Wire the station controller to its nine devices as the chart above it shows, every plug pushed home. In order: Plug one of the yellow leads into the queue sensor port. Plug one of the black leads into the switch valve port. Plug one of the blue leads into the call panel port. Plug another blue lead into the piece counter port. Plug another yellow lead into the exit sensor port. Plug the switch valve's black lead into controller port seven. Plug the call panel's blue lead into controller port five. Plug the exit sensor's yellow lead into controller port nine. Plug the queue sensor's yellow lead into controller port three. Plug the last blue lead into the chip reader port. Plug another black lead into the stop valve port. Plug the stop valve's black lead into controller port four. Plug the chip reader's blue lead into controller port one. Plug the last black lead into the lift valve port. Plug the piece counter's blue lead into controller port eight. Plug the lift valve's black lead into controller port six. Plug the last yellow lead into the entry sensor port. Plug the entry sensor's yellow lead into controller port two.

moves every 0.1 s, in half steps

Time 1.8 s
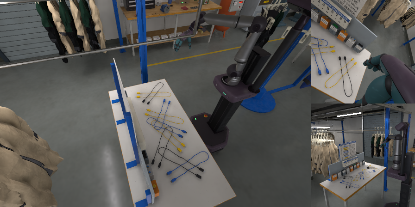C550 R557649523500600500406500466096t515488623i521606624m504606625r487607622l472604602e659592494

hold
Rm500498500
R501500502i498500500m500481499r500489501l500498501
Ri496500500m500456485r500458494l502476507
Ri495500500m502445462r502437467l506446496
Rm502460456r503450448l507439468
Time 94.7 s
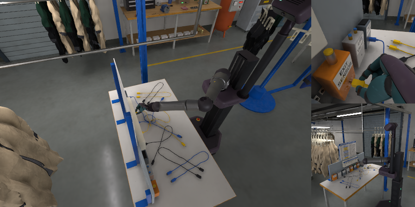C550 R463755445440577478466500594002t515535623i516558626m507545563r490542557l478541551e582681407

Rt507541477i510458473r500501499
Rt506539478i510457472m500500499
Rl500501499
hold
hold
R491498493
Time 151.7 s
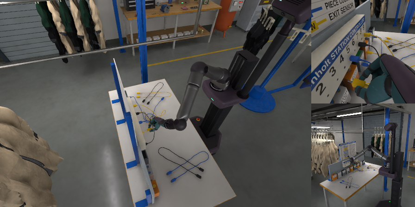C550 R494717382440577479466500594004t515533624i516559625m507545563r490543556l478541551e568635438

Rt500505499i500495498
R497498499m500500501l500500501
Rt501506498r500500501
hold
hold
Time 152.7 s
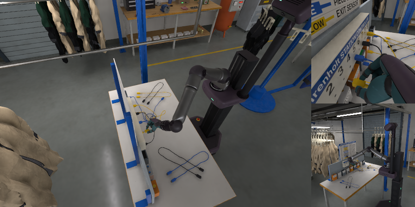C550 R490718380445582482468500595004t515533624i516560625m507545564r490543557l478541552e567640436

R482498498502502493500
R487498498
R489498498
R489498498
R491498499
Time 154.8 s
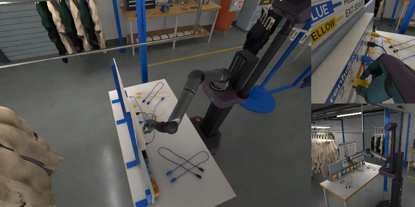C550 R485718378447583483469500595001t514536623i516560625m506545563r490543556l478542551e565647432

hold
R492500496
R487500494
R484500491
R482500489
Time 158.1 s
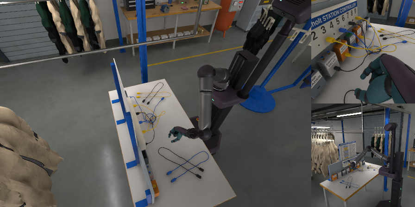C550 R529725368446580476459500591011t515528625i515566626m506542571r490541563l478539558e577634428

R615608454499490503500r500500502l500500502
R599610455497490503500
R580608457497490503500m500501501r500500502
R551594463m500501501r500499501l501500500
R526576472498494501500m500501501
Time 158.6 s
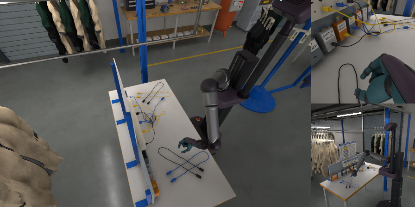C550 R548747358446579471453500588012t515528625i515566626m506543573r490540566l479539560e582648415

R509548482m500501501
hold
hold
hold
hold
hold
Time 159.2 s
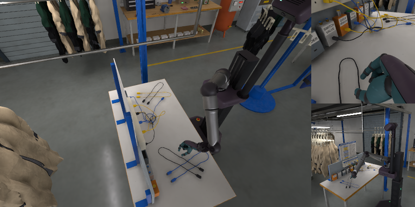C550 R548752356446579470452500588012t515528625i515566626m506544574r490540566l479539559e583653412

B506507500
B517518500
B529528501
B535534501
B534534501
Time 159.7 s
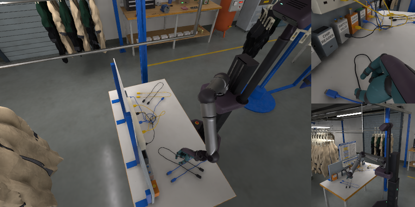C550 R542752343446579470451500587012t515528625i515566626m506544574r490540566l479539559e576653398

R501498504 B527528501
B517517501
hold
hold
hold
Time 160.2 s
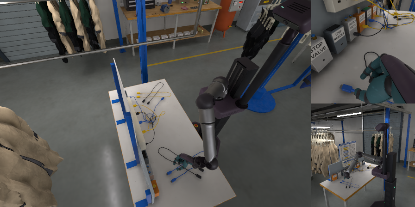C550 R538752333446579470451500587012t515528625i515566626m506544574r490540566l479539559e571652388

hold
hold
hold
hold
R493508498t500497500i500502500
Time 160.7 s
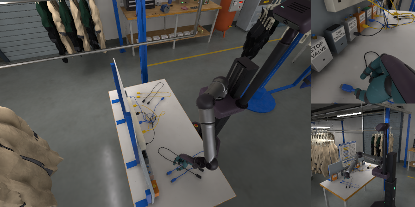C550 R538752332446579470451500587012t515528625i515566626m506544574r490540566l479539559e572653388

R482520491i500503500
R472532486
R467536484
R467538484500498500500
R470540487
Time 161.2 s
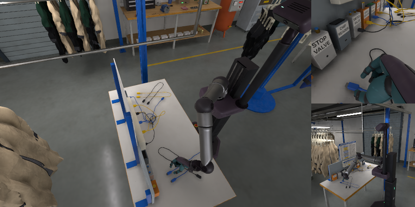C550 R533758329446579470451500587016t515525625i515569626m506544574r490540566l479539559e571659386

R475540490
R480536492
R487530494
R492520496
R498512501
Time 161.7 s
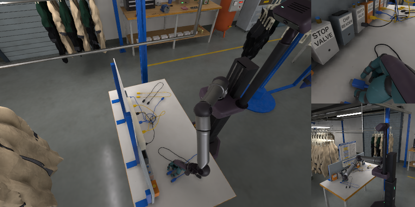C550 R529765327447579470451500587016t515525625i515569626m506544574r490540566l479539559e571667384

R499504503
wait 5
R501498504t500499500
hold
hold
hold
Rt500506500i500494500
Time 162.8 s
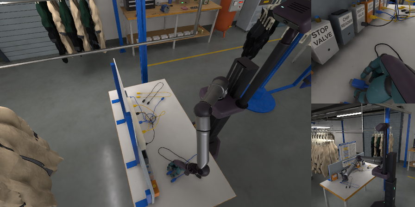C550 R528766327447579470451500587017t515524625i515569626m506544574r490540566l479539559e571667384

hold
Rt500506500i500494500
Rt500505500i501494500
Rt500505500i501494500
Rt500505500i501494500
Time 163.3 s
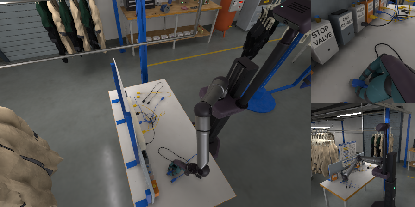C550 R528766327447579470451500587005t515532625i516561626m506544574r490540566l479539559e571667384

Rt500503499i500496499
Rt500509497i501490496m500500498r500501498l500500499
Rt501515495i502485494m500500497r500500497l500500497
Rt502517494i503484494m500500497r500500497
Rt502518494m500500497r500500497l501500497
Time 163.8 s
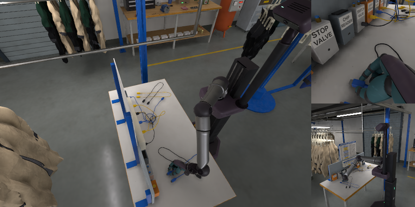C550 R528766327447579470451500587003t515533624i516559625m506544571r490540563l479539557e571667384

Rt502517494m500500497r500500497
Rm500500497r500500497l501501498
Ri502484494m500500497r500500497l500500498
hold
Rt502516495m500500497r500501497l500500498
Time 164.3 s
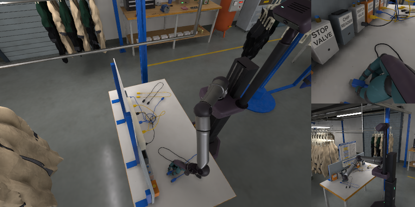C550 R528766327447579470451500587003t515533624i516559626m507544567r491540559l479539554e571667384

R503484509
R505460521500502500500
R497438546500506500500m500500497r499501499l500501499
R477426574501512502500
R449436598503516501500
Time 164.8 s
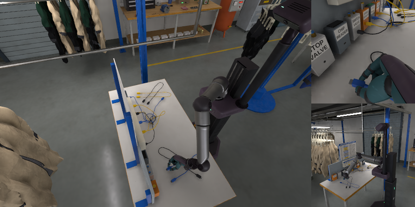C550 R527757335445579472454500589003t515533624i516559626m507544563r490541557l479541552e568659388

R422454612503520501500m500501499r500501499l500501499
R403476605502520499500
R395492589502518499500
R401502562502514499500
R414508534500510500500
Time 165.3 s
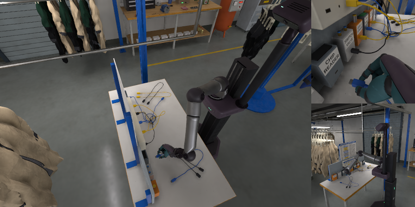C550 R508754352443579479464499593004t515533624i516559626m507545562r490542556l478542551e559653399

R437510513
R462506507
R482502504501502502500
hold
hold
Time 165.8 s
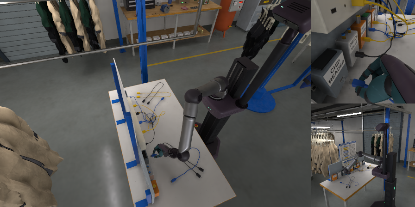C550 R502755353442579481467498594004t515533624i516559626m507545562r490542556l478542551e557656400

hold
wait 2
R496498499499500498500
R490498497
R484498495497502497500
R481498494
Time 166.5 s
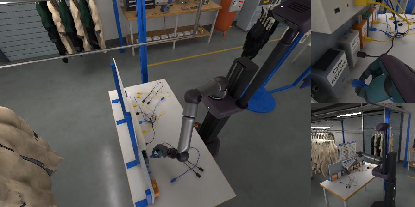C550 R500755352442579481467499594004t515533624i516559625m507545562r490542556l478542551e557657400

R481498494
R484498495
R486498496
R488498496
R489498498
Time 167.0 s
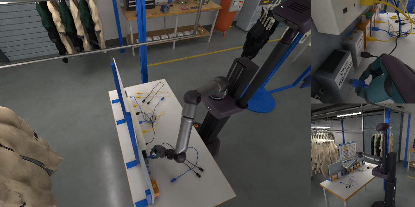C550 R497755351443580481468500595004t515533624i516559626m507545562r490542556l478542551e556659400

R491498499
R494498500
hold
hold
hold
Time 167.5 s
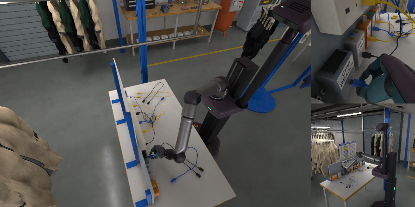C550 R496755351443580481468500595003t514534624i516559626m507545562r490542556l478542551e556659400

R501498502
R503498503
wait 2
R501498502
R498498501
R496498499
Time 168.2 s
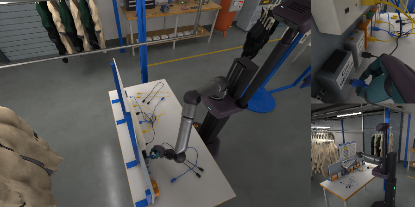C550 R496755351443580480467500595003t515533624i516559626m507545562r490542556l478542551e556659400

R494498500
hold
hold
hold
R500498500
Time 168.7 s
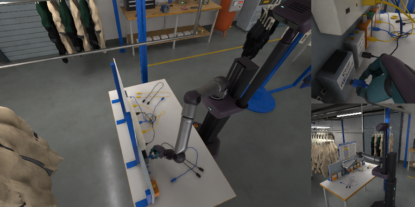C550 R496755351443580481468500595003t514534624i516559626m507545562r490542556l478542551e556660400

R504498501
Rt505516495r500501500
R503498501
R500498500
R496498501
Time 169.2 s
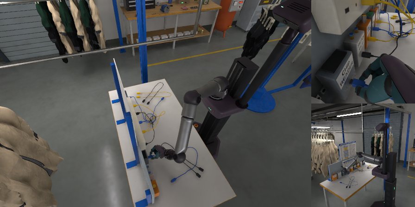C550 R496755351443580481468500595004t516533624i516559626m507545562r490543556l478542551e556659400

R494498500
R494498500
hold
hold
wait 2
R492498496t504525490i505476489m500500501l500500501
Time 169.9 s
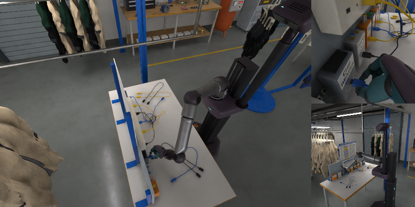C550 R496755351443580481468500595003t515534624i516559626m507545562r490543556l478542551e556660400

R489498493t505534484i507468483
Ri507467483
R491498493i507466482
Rl501500499
hold
R494498496
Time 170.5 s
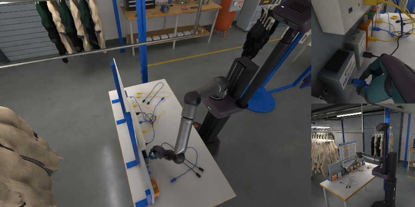C550 R495755350443580481468499595002t514535624i516559626m507545563r490543556l478542551e556661399

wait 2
R490498495
R487498492
R483498489
R482498489
hold
